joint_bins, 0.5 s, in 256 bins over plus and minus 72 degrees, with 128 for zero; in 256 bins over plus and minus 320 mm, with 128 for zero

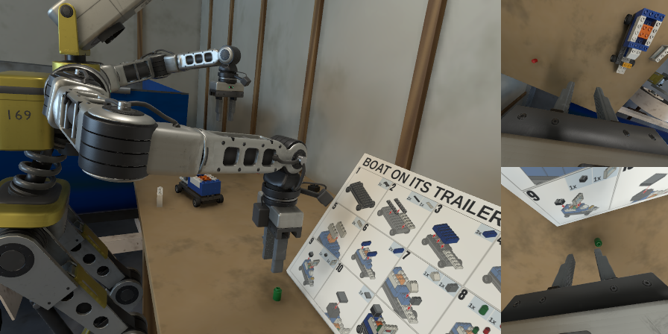R joints 77 79 -85 99 87 -83 23, 399 -428 67, 0 1 -100, -4 -100 -1, 37. L joints 106 42 -90 87 101 -101 -29, 484 218 239, -1 1 -100, -97 -26 0, 38. Torso joints 335. Base. Camera 118 -970 419, 36 89 -27, 93 -35 9

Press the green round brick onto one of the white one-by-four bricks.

125 130 128 121 129 132 107 87 128 128 128 125 128 128 126 88 128 128 128 128
